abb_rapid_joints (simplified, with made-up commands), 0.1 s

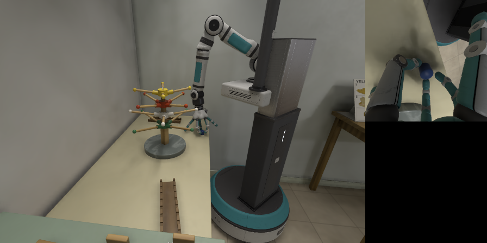R joints -49 50 125 37 19 -137, 242 281 24, -26 0 -97, -83 51 22, 43, tips 0 -30 147, 112 -37 129, 17 24 147, -17 24 146, -113 -37 129. Torso joints 700. Base. Camera -560 1008 576, 75 -52 -41, -57 -82 0
MoveAbsJ [-48.6,49.6,124.7,36.5,19.2,-137.0], v10, fine, tool0;
g_MoveTo 42.6;
Set_thumb [0.0,-29.5,146.8];
Set_index [112.4,-36.6,129.4];
Set_middle [17.2,23.7,146.6];
Set_ring [-17.1,23.6,146.3];
Set_little [-112.7,-36.6,128.9];
Set_torso [700.2];
Set_base [0.0,0.0,0.0];

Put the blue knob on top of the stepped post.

MoveAbsJ [-48.6,49.8,124.6,36.9,19.2,-136.8], v20, fine, tool0;
g_MoveTo 33.9;
Set_thumb [0.0,-24.8,146.8];
Set_index [112.7,-36.7,129.1];
Set_middle [14.3,19.7,146.6];
Set_ring [-15.1,20.6,146.3];
Set_little [-112.8,-36.5,128.8];
